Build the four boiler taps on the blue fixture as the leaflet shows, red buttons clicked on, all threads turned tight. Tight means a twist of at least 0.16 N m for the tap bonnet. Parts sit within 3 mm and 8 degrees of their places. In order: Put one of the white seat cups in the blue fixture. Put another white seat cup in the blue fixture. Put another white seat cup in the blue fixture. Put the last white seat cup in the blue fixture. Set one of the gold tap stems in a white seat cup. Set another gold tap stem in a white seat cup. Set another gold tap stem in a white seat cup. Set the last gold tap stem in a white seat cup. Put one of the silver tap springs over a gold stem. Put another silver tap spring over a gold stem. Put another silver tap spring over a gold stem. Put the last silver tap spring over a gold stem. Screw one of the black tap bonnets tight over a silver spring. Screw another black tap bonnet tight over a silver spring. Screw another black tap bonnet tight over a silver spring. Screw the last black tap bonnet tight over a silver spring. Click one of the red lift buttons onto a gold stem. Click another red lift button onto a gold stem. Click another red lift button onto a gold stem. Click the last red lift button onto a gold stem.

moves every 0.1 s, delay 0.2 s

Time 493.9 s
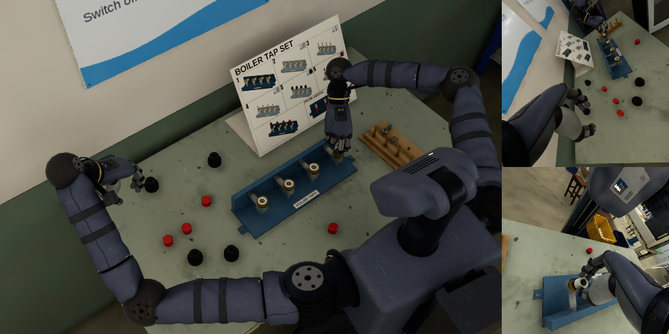C554 R567803486500600500504500400016t515531624i524561625m506562625r489543556l478542551e632736481 L430761418500600500438500422035t515478624i524428625m506428626r490460566l479461559e449759350

R500503501
R501505501500500499500
R501505500
R500505500
R500505500
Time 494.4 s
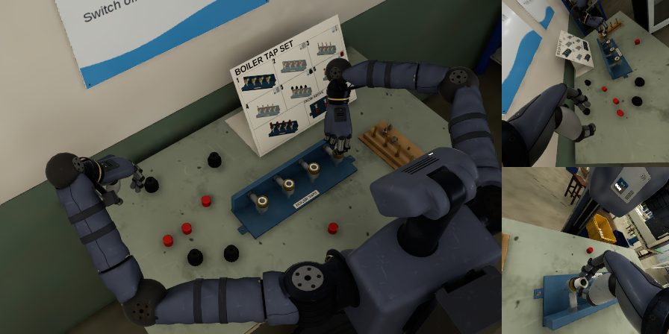C554 R567804486500600500504500400016t515531624i524561625m506562625r489543556l478542551e631737481 L430761418500600500438500422035t515478624i524428625m506428626r490460566l479461559e449759350

R500506500t502512497i499494499
R501506500
hold
R500501500
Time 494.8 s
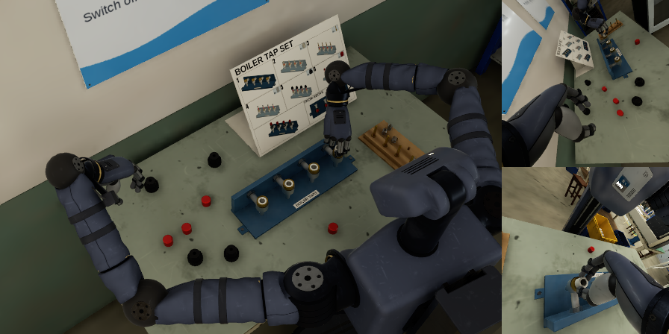C554 R567806486500600500505500400016t515531624i524561625m506562625r489543556l478542551e631738481 L430761417500600500438500422035t515478624i524428625m506428626r490460566l479461559e449759350

hold
hold
Rt501509497i499495498m500496498
Rt500503499i500498499m500498499
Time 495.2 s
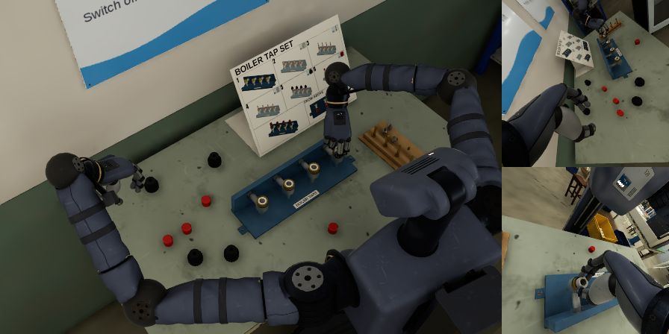C554 R567807486500600500504500400016t515531624i524561626m506562625r489543556l478542551e631739481 L430761417500600500438500422035t515478624i524428625m506428626r490460566l479461559e449759350

Rt500499500i500501500m500501500
Rt500498500i500502500m500502500
Rt500497500i500504500m500504500
Rt500496500i500505500m500504500
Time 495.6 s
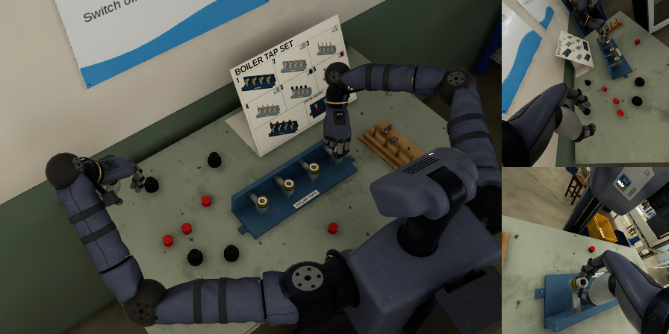C554 R567807486500600500505500400018t515529624i524561625m506563625r489543556l478542551e631739481 L430761417500600500438500422035t515478624i524428625m506428626r490460566l479461559e449759350

Rt500493500i500509500m500508500r500500503l501498504
Rt500495500r500499504l500499503
Rr500498507l501498506
Rr500499504
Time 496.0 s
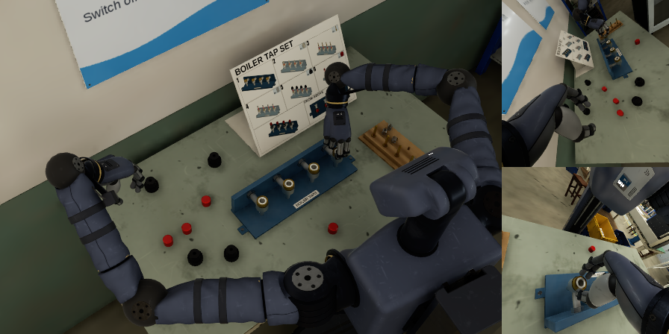C554 R567807486500600500504500400030t515524624i524569625m506569625r490542557l478541552e631739481 L430761418500600500438500422035t515478624i524428625m506428626r490460566l479461559e449759350

R500499500r500501504l500500503
R500497500r500500502l500500502
R500494500r500500502
hold
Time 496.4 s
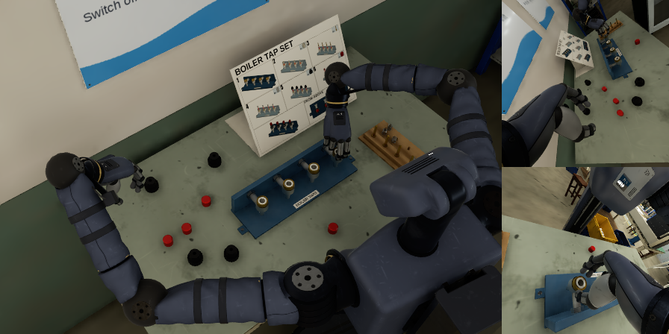C554 R567807486500600500504500400035t515522624i524572625m506572625r490542563l478540557e631739481 L430761418500600500438500422035t515478624i524428625m506428626r490460566l479461559e449759350

Rr500500501l501500501
R501500500r500499501l501500501
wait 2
Rt500496501i499505501m500496498
Rt500486502i497516502m499484488
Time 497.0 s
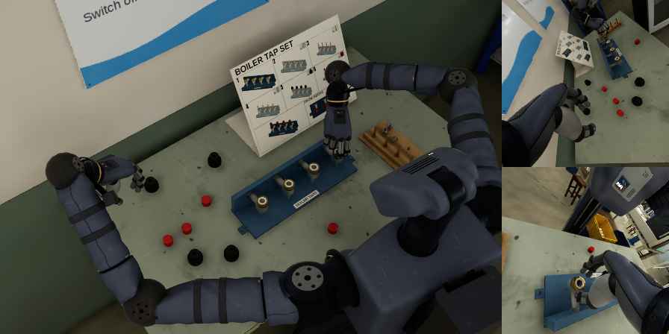C554 R567805486500600500504500400035t515522624i524572625m506572625r490540565l479539559e631738481 L430761418500600500438500422035t515478624i524428625m506428626r490460566l479461559e449759350

Rt500476501i495523501m499472468r500500501
Rt500472499i493526498m500477458
Rt500478497i494519496m501488464
Rm501497483
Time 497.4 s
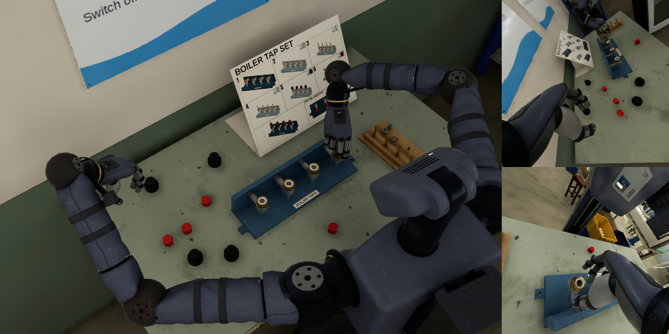C554 R567805486500600500504500400050t515505626i521591627m505549603r490540566l479539559e631738481 L430761418500600500438500422035t515478624i524428625m506428626r490460566l479461559e449759350

Rm501499494
Ri499503499m500500497
Rm500501497
hold
hold
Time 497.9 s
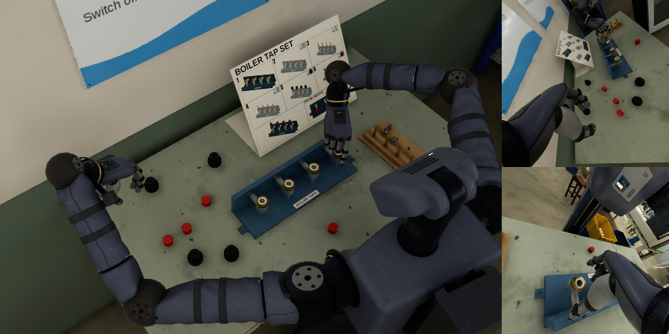C554 R567805486500600500504500400069t515488623i516602625m506543576r490540566l479539559e631738481 L430761418500600500438500422035t515478624i524428625m506428626r490460566l479461559e449759350

R500497500t500509501i500495501
R501493501t500516501i500489501
R501491501t500515501i500489501
R501492501500501500500t500513500i500487500
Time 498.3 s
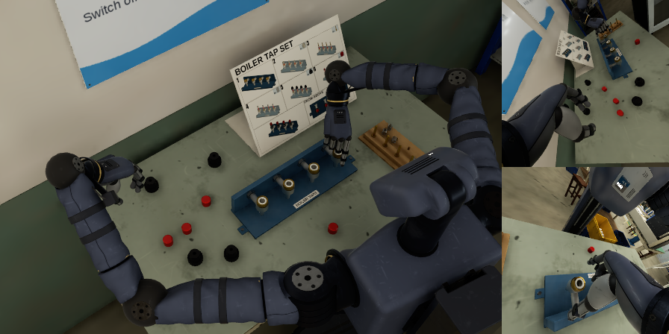C554 R567805486500600500505500400069t515490623i515604624m506544574r490540566l479539559e631738481 L430761418500600500438500422035t515478624i524428625m506428626r490460566l479461559e449759350

R503493502t500513500i500487500
R504493504500502500500t500514500i500487500
R505493504500502500500t500514500i500487500
R507494505500503500500t500510500i500488500
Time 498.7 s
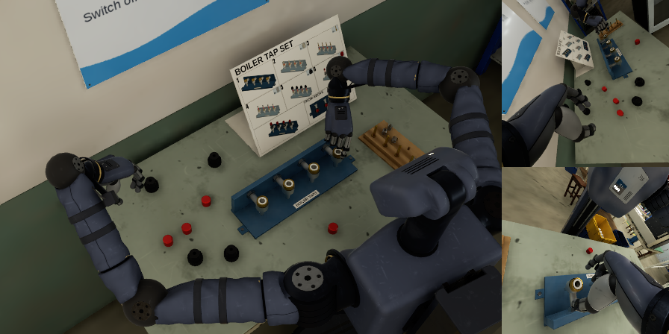C554 R568801487500600500503500400039t515510624i515585625m506544574r490540566l479539559e633736481 L430761418500600500438500422035t515478624i524428625m506428626r490460566l479461559e449759350

R510495508500504500500t500508500i500488500
R512497511500505500500t500508500i500489500
R515499513500506500500t500499500i500499500
R517500514500506500500t501505499i501494499m500500498r500500499l500500499
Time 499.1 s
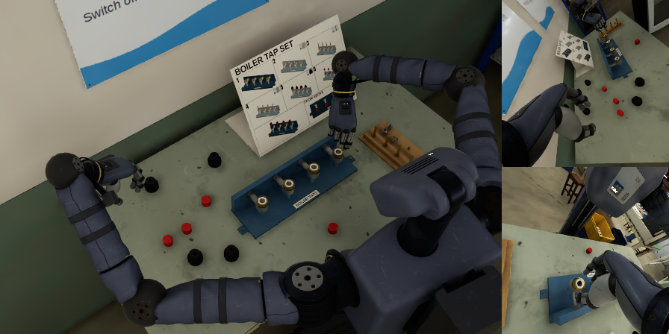C554 R571799490500600500499500400021t515522624i515572625m506544574r490540566l479539559e635735481 L430761417500600500438500422035t515478624i524428625m506428626r490460566l479461559e449759350

R518501515500507500500t501504500i500497500m500501500r501500500l500500501
R519502517500508500500t501505499i500494499m500500499r500500499l500499500
R521504518500509500500t500501500i499500500m500500501r500500501l500500501
R522505519500509500500t500502500i500498500r499500500
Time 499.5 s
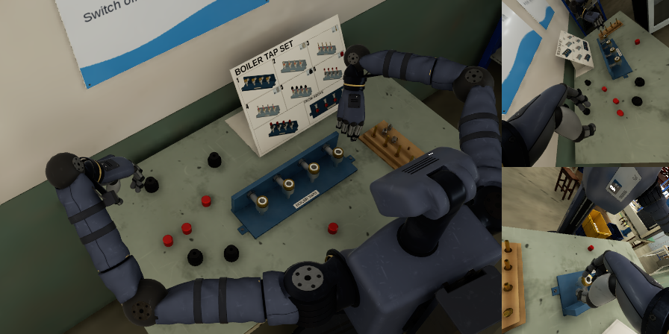C554 R578799495500600500490500401013t515527624i516565625m506544573r490540566l479539559e641736481 L430761418500600500438500422035t515478624i524428625m506428626r490460566l479461559e449759350

R522505519500508500500t500507499i501494499m500500498r500500498l501501498e513502498
R521505519500508500500t499500500i500499500m500500501r501500500l501500500e511501498
R519505518500508500500t500505499i500495499m500500499r500500499l501500499
R519506516500508500500t500496501i499504501m500500502r500500501l500499501
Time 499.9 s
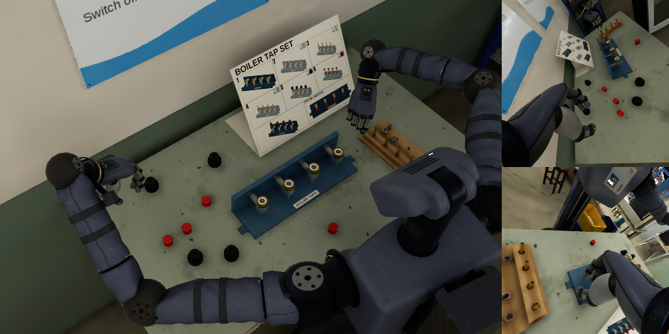C554 R587801503500600500477500403008t515531624i516563625m506544574r490540566l478539559e647738480 L430761418500600500438500422035t515478624i524428625m506428626r490460566l479461559e449759350

R518507515500507500500
R516507514501506500500r500500501l500500501
R512507511501505500500
R509507507500504500500
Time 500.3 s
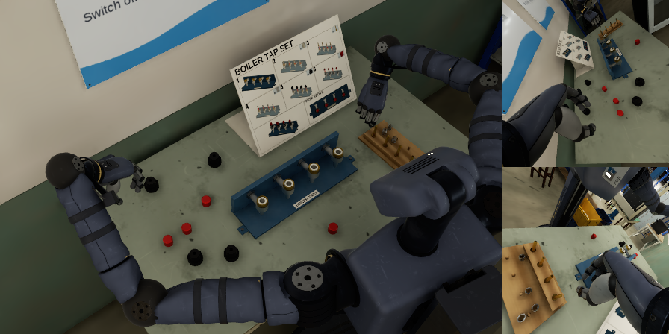C554 R595803510500600499466499406007t515531624i515563625m506544574r490540565l479539559e651740480 L430761418500600500438500422035t515478624i524428625m506428626r490460566l479461559e449759350

R507508506500503500500
R506508505500502500500
R504507503
R502506502
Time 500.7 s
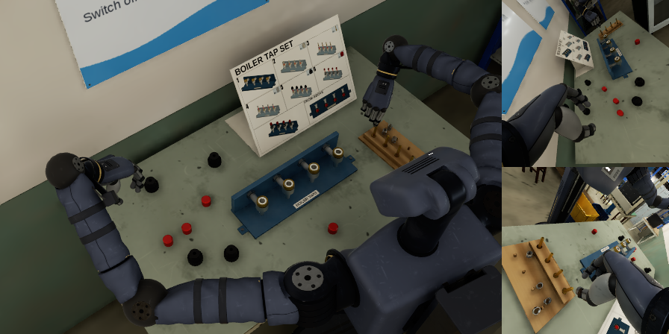C554 R599806514500600500460500408010t515529624i515564625m506544575r490540566l479539560e653742480 L430761418500600500438500422035t515478624i524428625m506428626r490460566l479461559e449759349

R501506501500501499500
R500505500
R500503500
hold
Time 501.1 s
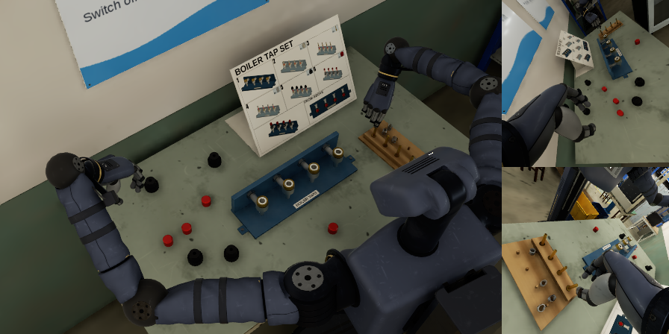C554 R601809515500600500459500409010t515529624i515564625m506544575r490540566l479539560e653743480 L430761418500600500438500422035t515478624i524428625m506428626r490460566l479461559e449759349

hold
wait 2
R501507501
R501515501
R501520501
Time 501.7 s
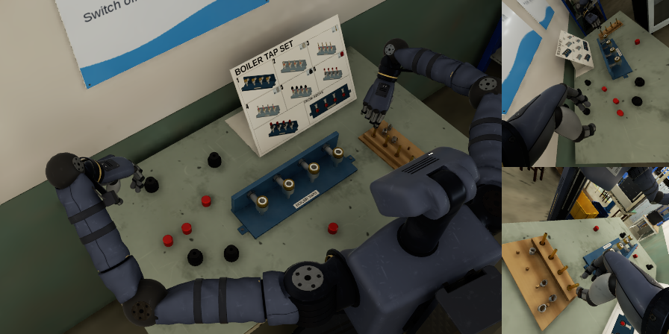C554 R601810515500600500459500409010t515529624i515564625m506544575r490540566l479539560e653744480 L430761418500600500438500422035t515478624i524428625m506428626r490460566l479461559e449759350

R500520501
R500518500
R500514499
R500508500
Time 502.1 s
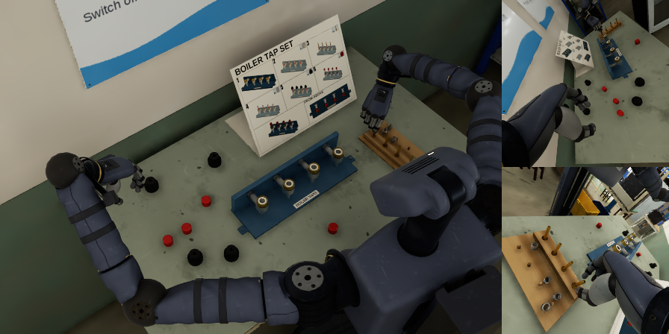C554 R601818516500600499459500409010t515529624i515564625m506544575r490540566l479539560e652747481 L430761418500600500438500422035t515478624i524428625m506428626r490460566l479461559e449759350

R500503500501500501500
R500500500
hold
hold
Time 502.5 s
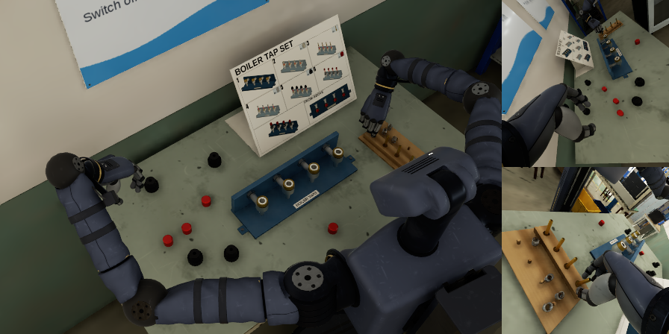C554 R601822516500600500459500409010t515529624i515564625m506544575r490540566l479539560e651749481 L430761418500600500438500422035t515478624i524428625m506428626r490460566l479461559e449759350

hold
Rt500505500i501496500
hold
Rt500505500i500495500
Rt500505500i500496500
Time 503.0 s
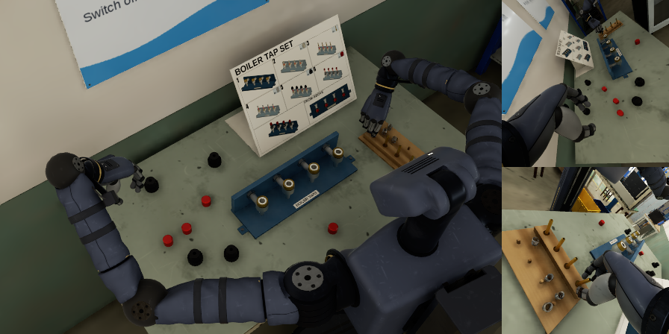C554 R601822516500600500459500409007t515531624i516562625m506544575r490540566l479539560e652749481 L430761418500600500438500422035t515478624i524428625m506428626r490460566l479461559e449759350

Rt500504500i500496500
Rt500504500i501495500
Rt500505500i501495500
Rt500503499i500497499m500500499
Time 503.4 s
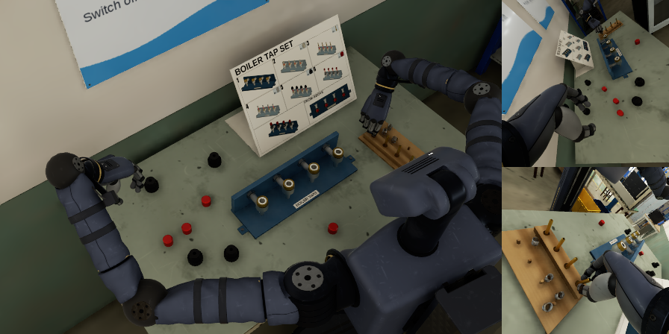C554 R601822516500600500459500409000t515536625i516558626m506544575r490540566l479539560e652749481 L430761418500600500438500422035t515478624i524428625m506428626r490460566l479461559e449759350

Rt500507497i501494497m500500498r500500498l500500498
Rt501511495i502489495m500500497r500500497
R500496500m500500497l501500497
R500488500m500500497r500500497
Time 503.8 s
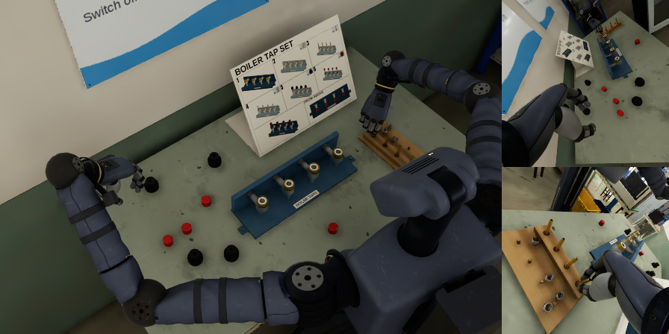C554 R601822516500600500459500409000t515537624i516556625m506544573r490540565l479539559e652749481 L430761418500600500438500422035t515478624i524428625m506428626r490460566l479461559e449759350

R500480500t501510497m500500497r500500497l501501497
R499476499m500500497
R494473494m500500497r500500497l500500498
R486471487m500500497r500500497l500500498e501482498
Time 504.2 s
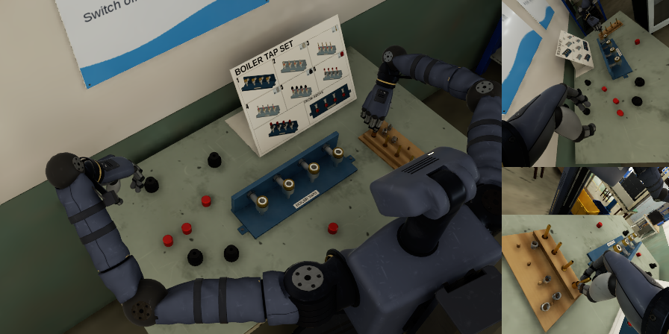C554 R601816516500600500459500409000t515538624i517556625m506544570r490540562l479540556e652747480 L430761418500600500438500422035t515478624i524428625m506428626r490460566l479461559e449759350

R476471479e499479497
R466473470m500500497r500501497l500501498
R459476464
R457478462499500500500
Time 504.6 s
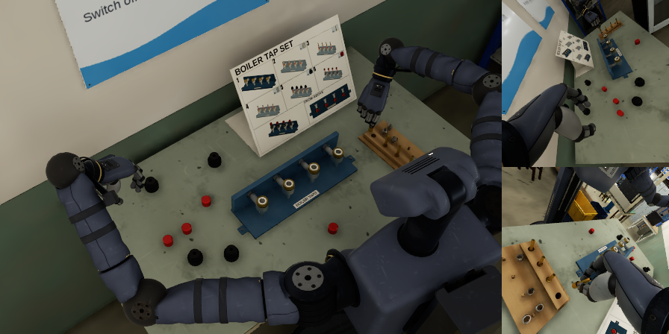C554 R593804509500600500459500409000t515538624i517556625m506544566r490540559l479540553e653740479 L430761418500600500438500422035t515478624i524428625m506428626r490460566l479461559e449759350

R459482463t502510497m500501498r499501499l500501499
R464486467
R472492474
R480499481r500502499
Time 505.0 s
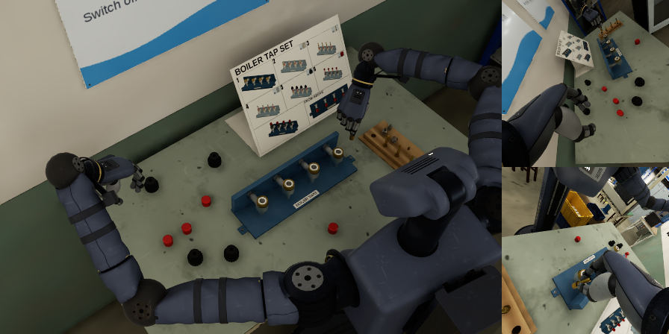C554 R575796493500600500459500409000t516538624i517556625m507545564r490541557l478541552e649734479 L430761418500600500438500422035t515478624i524428625m506428626r490460566l479461559e449759350

R487506489
R494510495
R498509498
hold
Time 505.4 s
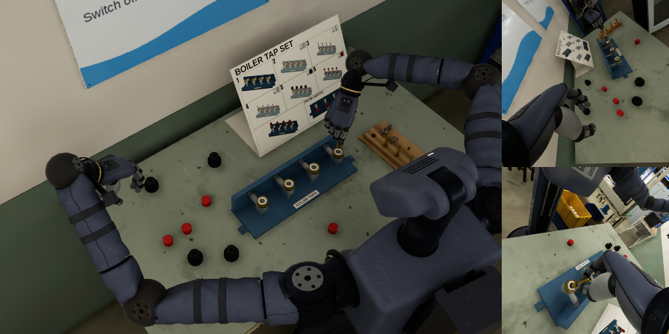C554 R567796487500600500459500409000t516538624i517556625m507545563r490543556l478542551e644733479 L430761418500600500438500422035t515478624i524428625m506428626r490460566l479461559e449759350

hold
hold
hold
hold
R500502500
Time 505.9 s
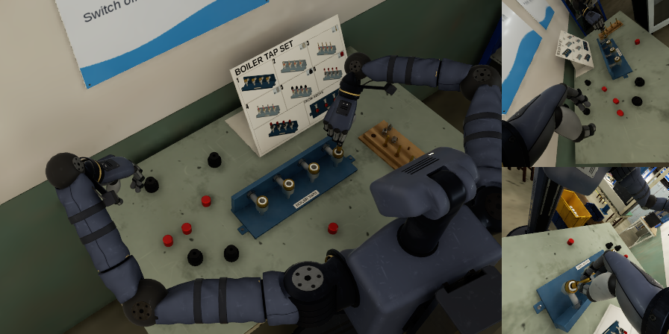C554 R567798486500600500459500409000t516538624i517556625m507545563r490543556l478542551e644734480 L430761418500600500438500422035t515478624i524428625m506428626r490460566l479461559e449759350

R500504499
R500506499
R500506500
R501508500
R501509500e498499500
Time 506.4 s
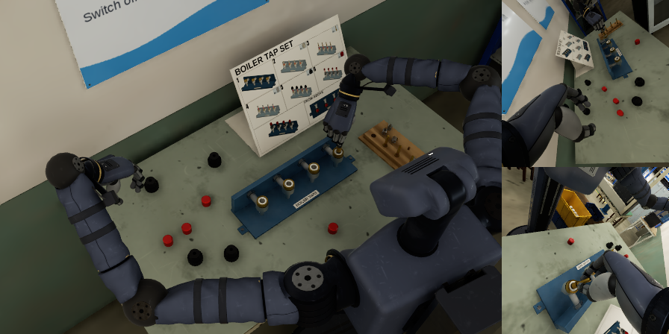C554 R567799486500600500459500409000t516538624i517556625m507545563r490543556l478542551e644734480 L430761418500600500438500422035t515478624i524428625m506428626r490460566l479461559e449759350

R500509500e498500500
R499507500
R500505500
hold
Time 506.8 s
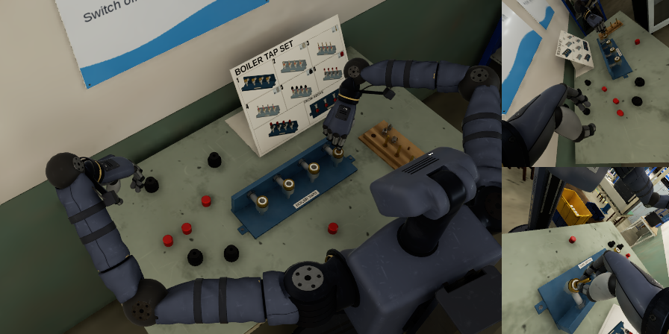C554 R567803486500600500459500409000t516538624i517556625m507545563r490543556l478542551e643735480 L430761418500600500438500422035t515478624i524428625m506428626r490460566l479461559e449759350

hold
hold
Rt501505498i500495498
Rt500501500i500499500
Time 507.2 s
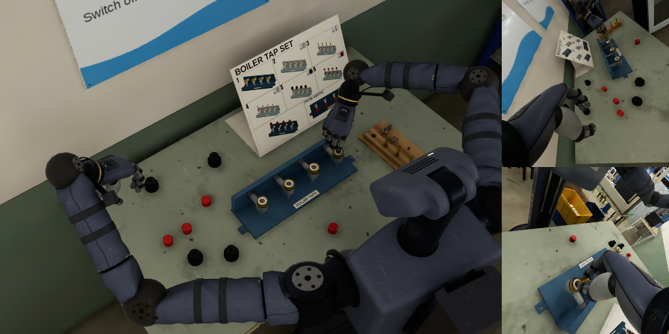C554 R567804486500600500459500409000t516538624i517556625m507545563r490543556l478542551e643736480 L430761418500600500438500422035t515478624i524428625m506428626r490460566l479461559e449759350

Rt500498500i500502500
Rt500497500i500503500
Rt500496500i500504500
Rt500494500i499506500m500500502r500499502l500499502
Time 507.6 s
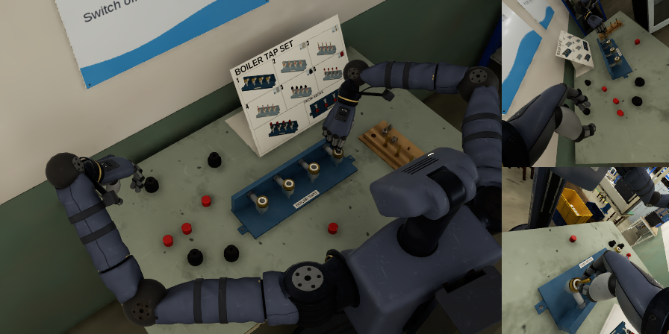C554 R567804486500600500459500409000t516537624i517557625m507545563r490543556l478542551e643736480 L430761418500600500438500422035t515478624i524428625m506428626r490460566l479461559e449759350

Rm500501504r500497503l500498504
Ri499503500m500500505r500499505l500499503
Rm500498508r500499503l501498503
Rm500497505r500500502l501498503
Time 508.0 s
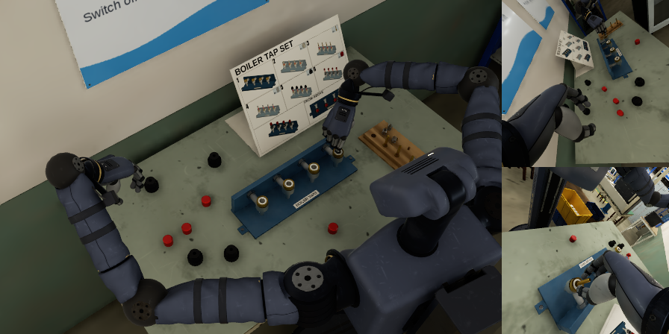C554 R567804486500600500459500409008t515531624i516563625m507545565r490542558l478541553e643736480 L430761418500600500438500422035t515478624i524428625m506428626r490460566l479461559e449759350

R500494500m500499504r500501504l501499503
R501484500m500500502r500500504
R505475502
R511472504m500500502l500500502
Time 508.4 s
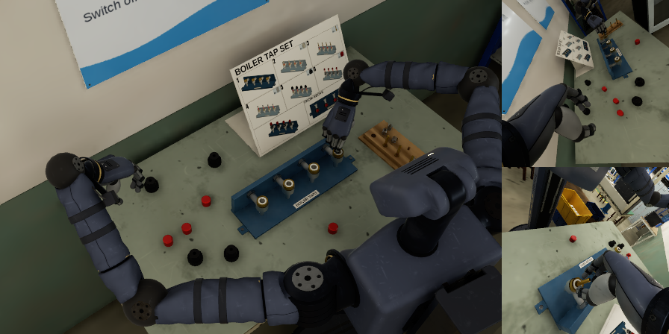C554 R567803486500600500459500409008t515530624i516564625m507543572r490541562l479538557e643735480 L430761418500600500438500422035t515478624i524428625m506428626r490460566l479461559e449759350

R520477510r500499501
R532489515r500499501
R543503521
R552515525r500500501
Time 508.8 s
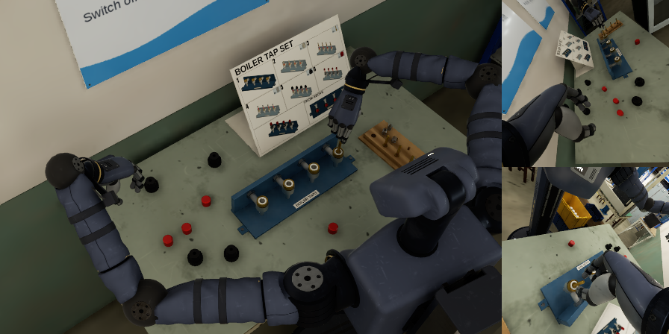C554 R572793488500600500459500409009t515530624i516564625m507543574r490541565l478539559e647731478 L430761417500600500438500422035t515478624i524428625m506428626r490460566l479461559e449759350

R555522527e529511494
R555524526
R546524523
R534524516
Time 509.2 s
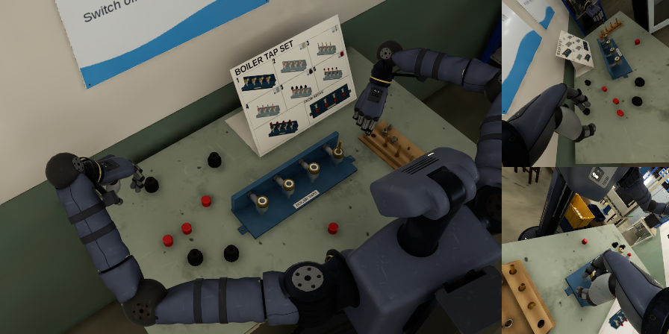C554 R595799500499600500459499409009t515530624i516564625m507543574r490540566l478539560e663736475 L430761418500600500438500422035t515478624i524428625m506428626r490460566l479461559e449759350

R521521510
R510517505
R503512502
hold
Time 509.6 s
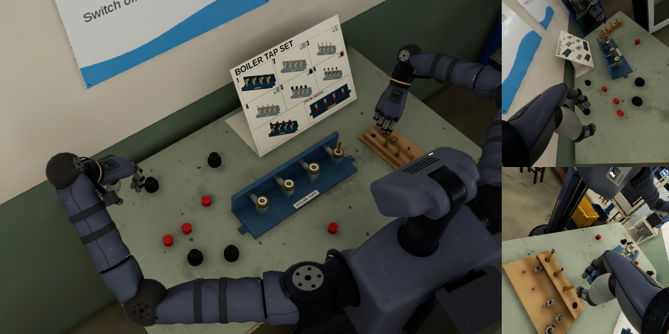C554 R608807505499600499459499409009t515530624i516564625m507543574r490540566l478539560e666741475 L430761418500600500438500422035t515478624i524428625m506428626r490460566l479461559e449759350

hold
hold
hold
hold
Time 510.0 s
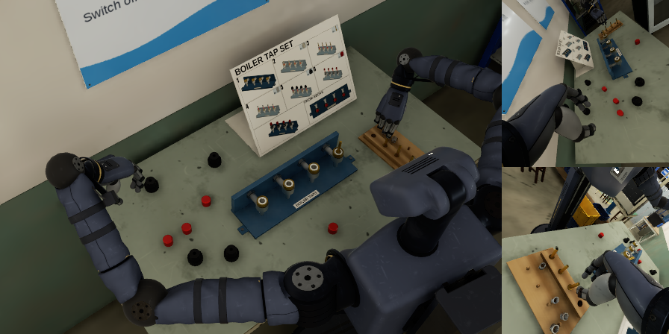C554 R609810506500600500459500409009t515530624i516564625m507543574r490540566l478539560e666742475 L430761418500600500438500422035t515478624i524428625m506428626r490460566l479461559e449759350

R500507500
R499514500
R499519500
R500520500
R500518500
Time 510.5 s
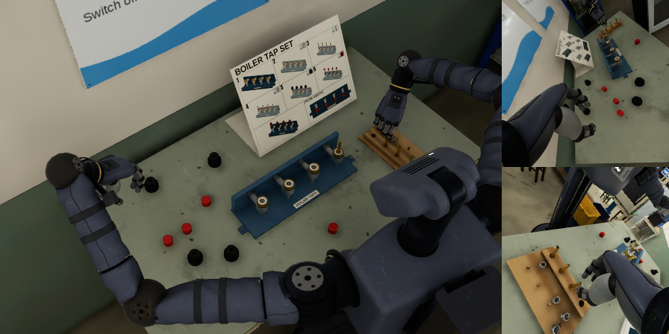C554 R609813506500600500459500409009t515530624i516564625m507543574r490540566l478539560e665743476 L430761417500600500438500422035t515478624i524428625m506428626r490460566l479461559e449759350

R500515500501500500500
R500508499
R500503499
hold
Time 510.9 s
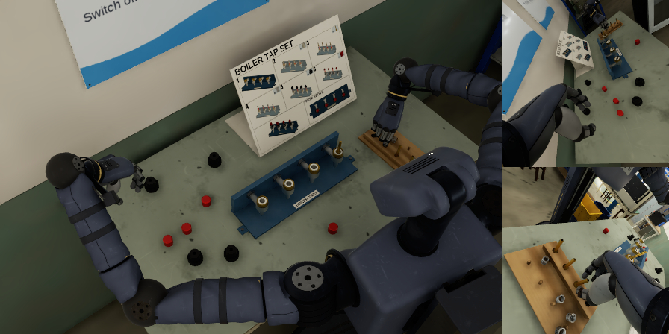C554 R608821506500600500459500409009t515530624i516564625m507543574r490540566l478539560e664746476 L430761418500600500438500422035t515478624i524428625m506428626r490460566l479461559e449759350

hold
Rt500504500i500496500
hold
Rt499504500i500495500
Rt499504500i500495500
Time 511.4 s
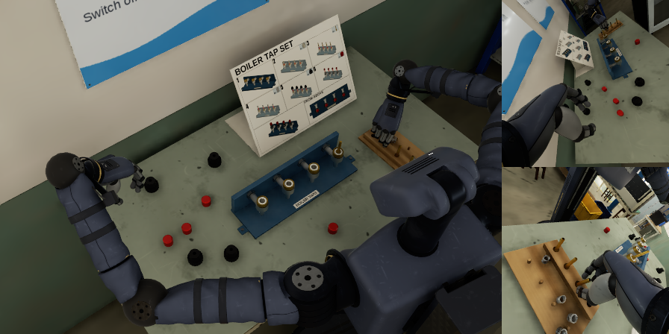C554 R608822506500600500459500409006t516531624i516562625m507543574r490540566l478539560e664747476 L430761418500600500438500422035t515478624i524428625m506428626r490460566l479461559e449759350

Rt500504500i501495500
Rt500504500i501495500
Rt500504500i501495500
Rt500503499i500496499
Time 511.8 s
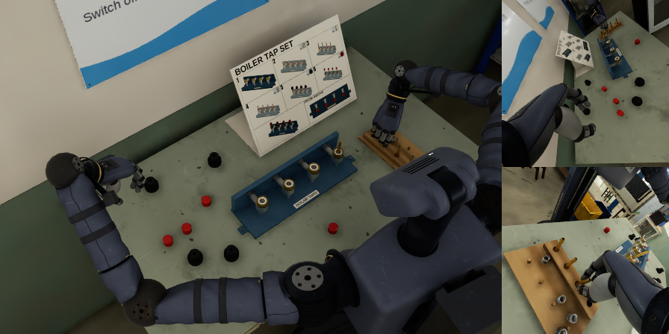C554 R608822506500600500459500409000t515536624i516557626m507543574r490540566l478539560e664747476 L430761418500600500438500422035t515478624i524428625m506428626r490460566l479461559e449759350

Rt501507497i501492496m500500498r500500498l501501498
Rt502511496i502489495m500500497r500500497
R500496500m500500497l501501497
R500487500t501511496m500500497r500500497l501500497
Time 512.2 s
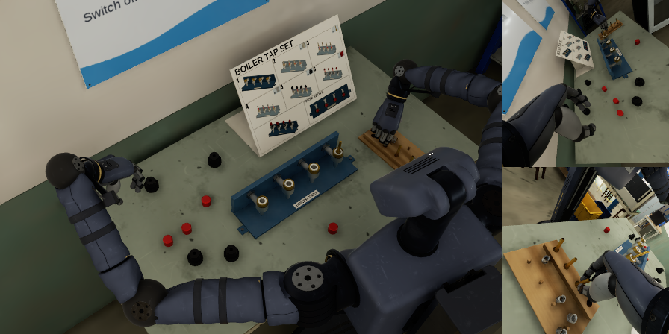C554 R608822506500600500459500409000t515536624i516555625m507543573r490540565l479539559e664747476 L430761418500600500438500422035t515478624i524428625m506428626r490460566l479461559e449759350

R500480500m500500497r500500497
R499476498m500500497r500500497l500500498
R495474493m500500497r500500497l500500498e503487497
R489474485e503484496
